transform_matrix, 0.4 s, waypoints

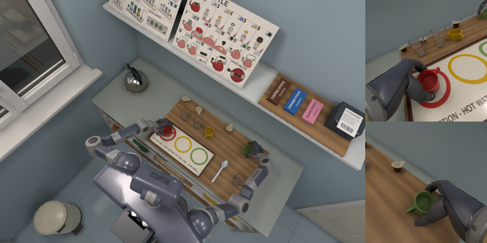R 704 -245 858, -4 36 -93, 95 31 8, 90, tips 15 -6 125, 24 99 125, 6 99 125, -10 40 66, -22 39 60. L 460 285 863, 6 -35 -94, -99 6 -8, 61, tips 15 -9 125, 24 -85 126, 6 -85 125, -10 -43 56, -22 -42 51. Base. Camera -9 -112 2347, 36 22 -91, 61 -79 5
right matrix: -0.320 0.947 -0.037 0.704 0.880 0.311 0.358 -0.245 0.350 0.082 -0.933 0.858; gripper: 0.090; thumb: 0.015 -0.006 0.125; index: 0.024 0.099 0.125; middle: 0.006 0.099 0.125; ring: -0.010 0.040 0.066; little: -0.022 0.039 0.060
left matrix: -0.087 -0.995 0.058 0.460 -0.935 0.061 -0.348 0.285 0.343 -0.084 -0.936 0.863; gripper: 0.061; thumb: 0.015 -0.009 0.125; index: 0.024 -0.085 0.126; middle: 0.006 -0.085 0.125; ring: -0.010 -0.043 0.056; little: -0.022 -0.042 0.051
base: 0.000 0.000 0.000

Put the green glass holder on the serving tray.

right matrix: -0.320 0.947 -0.037 0.705 0.881 0.312 0.357 -0.245 0.349 0.081 -0.933 0.859; gripper: 0.064; thumb: 0.015 0.008 0.124; index: 0.024 0.082 0.125; middle: 0.006 0.083 0.125; little: -0.021 0.039 0.059
left matrix: -0.087 -0.995 0.055 0.460 -0.936 0.062 -0.346 0.285 0.341 -0.081 -0.937 0.861; gripper: 0.046; thumb: 0.015 -0.023 0.124; index: 0.024 -0.077 0.126; middle: 0.006 -0.078 0.124; ring: -0.010 -0.042 0.056
